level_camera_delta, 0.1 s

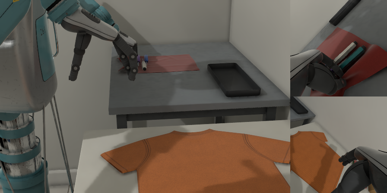R -94 256 742, 0 100 0, 100 0 7, 96, tips 15 -12 123, 21 106 124, 4 106 125. L -85 496 1581, 0 100 0, -100 0 -4, 0, tips 16 -42 123, 21 -56 124, 3 -49 124. Base. Camera 1330, -1 38 92, 100 3 0

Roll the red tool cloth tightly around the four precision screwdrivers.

R500500501 L500498502500500503500t502479491i498512495m502507497
